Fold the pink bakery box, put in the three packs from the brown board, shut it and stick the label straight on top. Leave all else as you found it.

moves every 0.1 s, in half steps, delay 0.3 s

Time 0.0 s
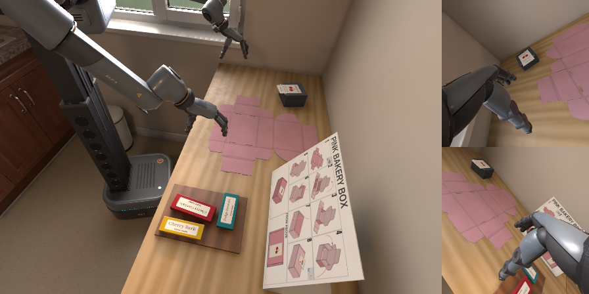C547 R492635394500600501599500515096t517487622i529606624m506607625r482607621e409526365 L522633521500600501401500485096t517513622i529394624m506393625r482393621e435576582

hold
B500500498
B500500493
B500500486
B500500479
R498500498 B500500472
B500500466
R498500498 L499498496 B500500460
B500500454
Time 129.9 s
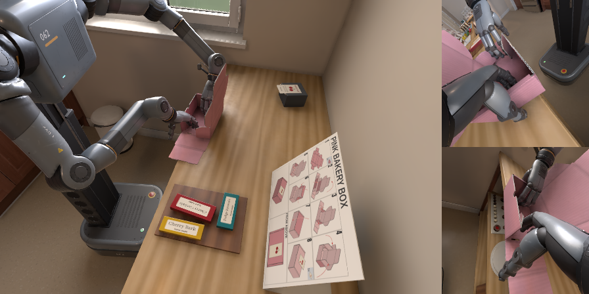C547 R463681438499600499571501571096t517487622i529605624m506607625r482607621e407629341 L491683486503600509529490595056t517490624i527417625m506416624r484416621e435584524

R511422466502498500500 Lm500498502
R493450437505500497500i500502499
R474488411505500495500i500499500
R464508398508500493500
R462514400510500492500i500501500
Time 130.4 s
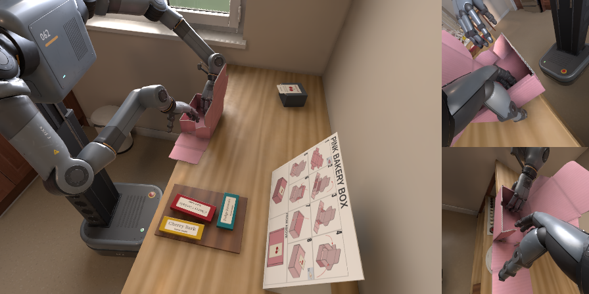C547 R463663430501600501570498571096t517487622i529607623m506607625r482607621e407624331 L491684486503600509529490595056t517490624i527417625m506416624r484416621e435584524

R451530414513500488500
R437546432515500485500
R426558444520500482500
R424562453523500478500
R429572459523498478500 Li501488500
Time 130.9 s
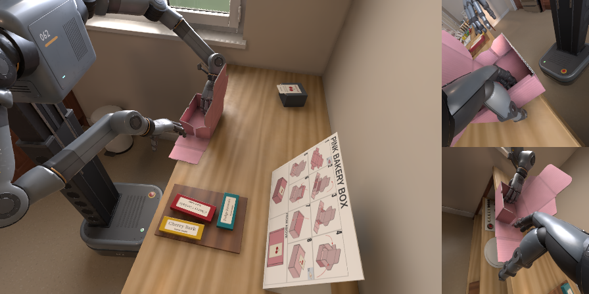C547 R449668406512598512569482570096t517487622i529606623m506607625r482607621e377615309 L491683486503600509529490595056t517490624i527418625m506417625r484416621e435584524

R440584467523498478500
R465600482525500477500
R493610496525500477500
R518604514523500480500
R537584528518502483500
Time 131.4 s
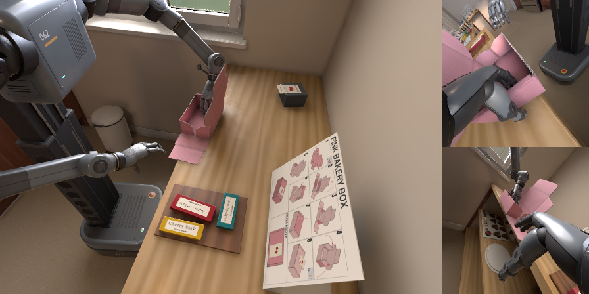C547 R433687397533588534561452563096t517487622i529606623m506607625r482607621e341615321 L491683486503599509529490595056t517490624i527418625m506417625r484416621e435584524

R549546537510502492500 Li501488500
R549516537502500498500
R534504523
R515502507500500502500 Lm500498501
hold
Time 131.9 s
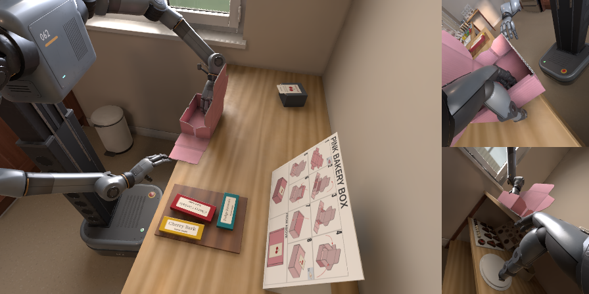C547 R441703404545577545554436555096t517487622i529606623m506607625r482607621e347629338 L491683486503600509529490595056t517490624i527417625m506416625r484416621e435583524

hold
hold
Lm500499501
R506502501
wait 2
R510476502500498502500 L506530501510498502500i501488499
R512448502497494504500 L506530499511498506500
R514436501491488504500 L506530499511498508500
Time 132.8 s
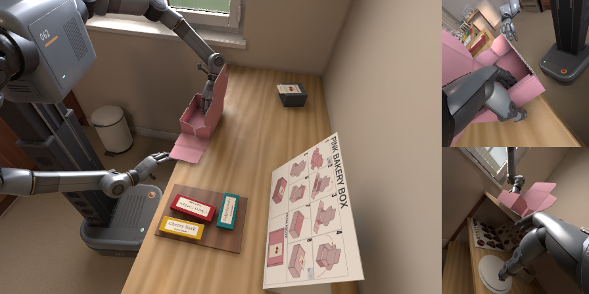C547 R442703405544577545554437555096t517487622i529606623m506607625r482607621e348629338 L491683486503600509529490595056t517490624i527417625m506416625r484416621e435584524

R516434501487482503500 L506528501511498508500m500499502
R518438500485478505500 L506528501512498509500
R518444500483474505500m500501500 L507528504512498511500i501494500
R522450503481472502500m500502499 L507528506512498511500i500498500m500496503
R525454505480472500500 L509528506512498511500i500499500m500496502
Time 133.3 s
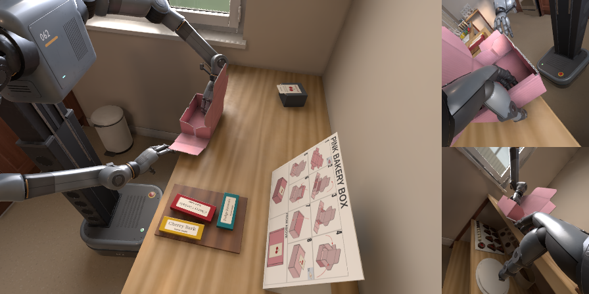C547 R444688405538582544549442565096t517487622i529606623m506606625r482607621e355622320 L492684485496599512530490595058t517490624i527411624m506418623r484417621e439585519

R529456510480472498500m500503499 L509528508512498513500t500494500i500505501m500500502r500502501
R530458512480474496500 L507528508512498513500t501489499i499509501m500501501
R529466510484478497500m500501500 L504528509t501487498i499510500m500502500r500501501
R523476507488482499500 Lt500493499i500505500
R515488505494490501500m500499500 Lt500494500i500504500m500504501r500505501
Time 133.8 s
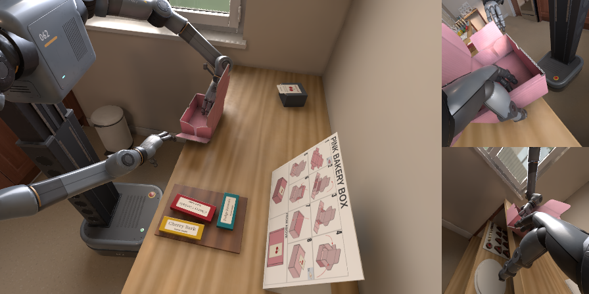C547 R448675406528589535530457585096t517487622i529606623m506607624r482606621e385605303 L492683484487598514532490594055t517487624i528409625m506421623r484419620e442587514

Rr500501500 Lt499497500m500504501r501506502
Lt499498500i500501500m500503501
R507502504 Lt499499500i500499500
R511500506 Lt499500500i500498500m500501501
R529486516493498505500 Lt499500500i500498500
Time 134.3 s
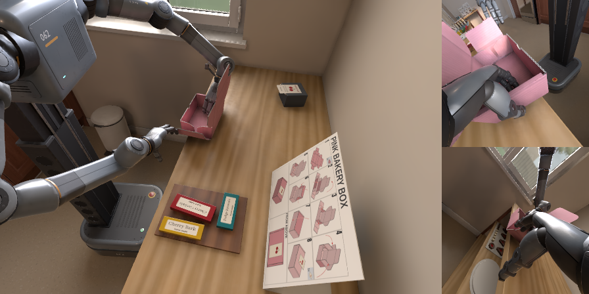C547 R450670406526591531520463591096t517487622i529606623m506607624r482606621e396598301 L493683484486598515532490594045t518482624i527419625m506423624r484420620e442588514

R551470529488498510500
R569462539483500513500 Lt499500500i500499500
R572460546482502517500m500501500
R571462552484508519500 Li500499500
R567470561488512520500m500502500
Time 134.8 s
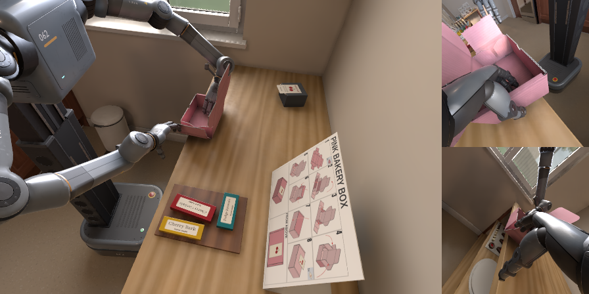C547 R456666410522594527520469593096t517487622i529606623m506606624r482607621e415587304 L493683484486598515532490594047t517485624i527417625m506424624r485421620e442588514

R557482571490508518500
R546494575490504516500
R534510571489502512500
R525520558491500506500
R515518536493500503500m500502500
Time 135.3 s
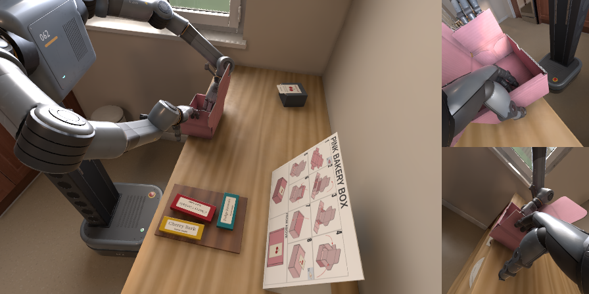C547 R471658425507599514530485594096t517487622i529606624m506607625r482607621e442568326 L493683484486598514532491594048t517485624i527416625m506424624r485421620e442588514

R509510514
Rm500504500
R507504504
Rt500501500i500498501m500502499r500499500
R509510506t500505501i499491501m500496499r500495500
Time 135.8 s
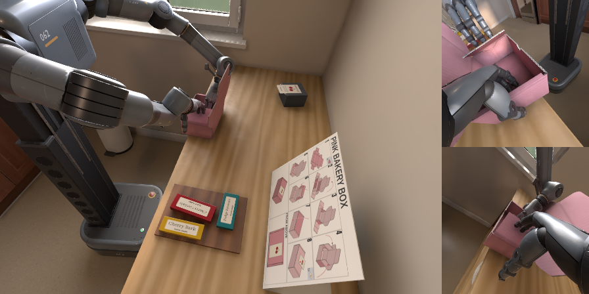C547 R474661434502600508531491595096t517487622i529606623m506605625r482607621e448565336 L493683484486598514532491594048t517485624i527416625m506424624r485421620e442588514

R509516504502498500500i500496501
R509518504t500508501i500496500m500494500r500496500
R509518506502500500500t500509501i500495500m500493501r500496500
R511514508t500508501m500493501r500496500
R508514510500500500500t500506501i500495500m500494501r500496500
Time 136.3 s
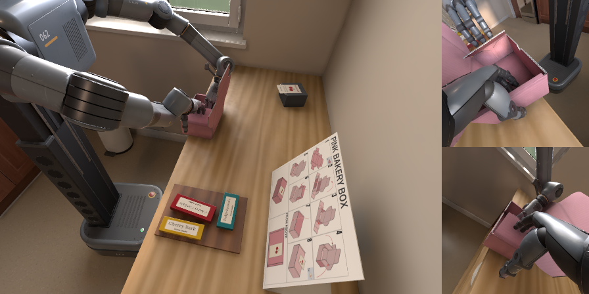C547 R475662434503599510530490595094t517491623i528600625m506604624r482602621e447568336 L493683484486598514532491594048t517485624i527416625m506424624r485421620e442588514

R508512512502500500500t500506500i500496500m500495500r500496500
R508514510502500500500i500496500m500495500r500495500
R508514510502500500500t500503500i500495500m500495500r500495500
R508512510t500504500i500495500m500495500r500495500
R508512510t500504500i500495500m500495500r500495500
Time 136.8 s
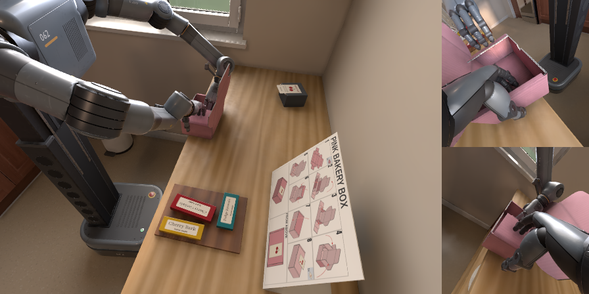C547 R476664436504599512530487594074t517503624i528592625m506595624r483596621e447573336 L493683484486598514532491594048t517485624i527416625m506424624r485421620e442588514

R508514510i500495500m500495500r500495500
R508514510t500503500i500495500m500495500r500495500
R508514510498500502500t500504500i500495500m500495500r500495500
R509514508i500495500m500495500r500495500
R509512508498500502500t499504500i500495500m500495500r500495500
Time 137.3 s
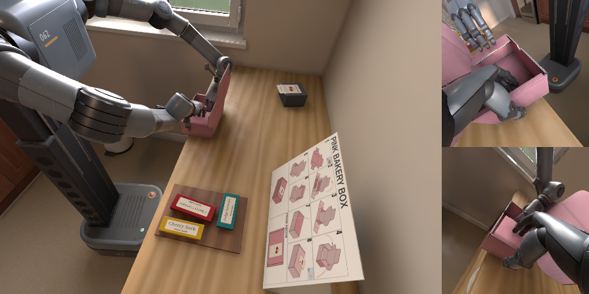C547 R476666438504599513530486594062t517508624i527585625m506589624r484588621e447575337 L493683484486598514532491594048t517485624i527416625m506424624r485421620e442588514

R509512508496500501500t499503500i500495500m500495500r500495500
R508512510t500503500i500495500m500495500r500495500
R508512510t500503500i500495500m500495500r500495500
R508514510498500502500t500504500i500495500m500495500r500495500
R509514508t500504500i500495500m500495500r500495500
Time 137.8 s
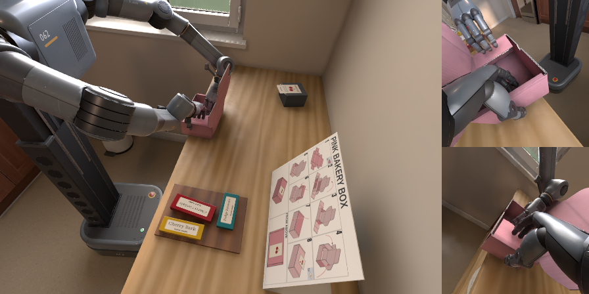C547 R477668440504599511530488595050t517513624i526579625m506581624r484580621e448576340 L493683484486598514532491594048t517485624i527416625m506424624r485421620e442588514

R509516506496500501500t500504500i500495500m500496500r500495500
R507518504493500503500t500504500i500495500m500496500r500495500
R506520501493500503500t500504500i500495500m500496501r500495500
R506520499493500503500t500505500i500501500m500501501r500495500
R507522497493500503500t500505500i500502500r500495500
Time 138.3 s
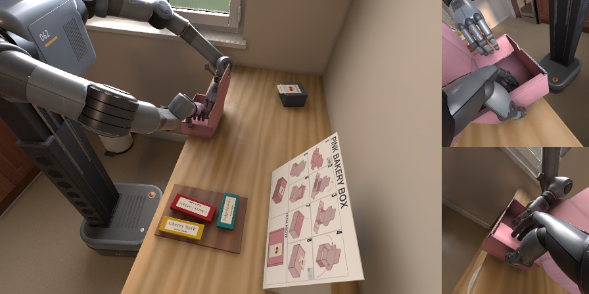C547 R477671441503600509530490595037t517519624i526571625m506574624r485572621e449575344 L493683484486598514532491594048t517485624i527416625m506424624r485421620e442588514

R507522497493500503500t500505500r500498500
R505522497493500503500t500505500r500500499
R504522499495502503500t500505500r500501500
R504522499495502503500t500505500
R505520497495500503500t500505500r500501500
